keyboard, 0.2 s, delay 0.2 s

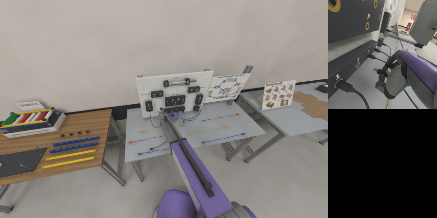R 103 838 742, 9 89 45, 96 -20 20, 0, tips 18 36 104, 19 59 104, 7 33 70, -8 29 64, -17 31 57. Base. Camera 920, 0 70 72, 100 0 0

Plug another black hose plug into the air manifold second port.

> a1 w4
